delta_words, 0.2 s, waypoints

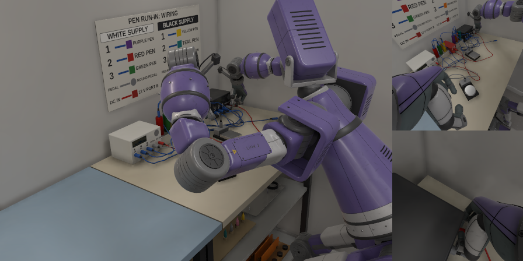R 153 632 1728, -31 92 -23, 58 37 73, 0, tips 11 38 104, 19 56 108, 6 45 63, -10 43 56. L 20 403 1002, 42 90 -9, 33 -24 -91, 15, tips 17 -26 107, 17 -68 108, 6 -44 74, -10 -40 66. Base. Camera 1456, -2 40 92, 100 5 0

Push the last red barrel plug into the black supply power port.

R left 7 up 2 away 1 ccw 1t510518489i505481486r500500500 L left 2 down 1 away 1 tipaway 0 close 1t500500500i500500500m500500500r500500500 B500500500
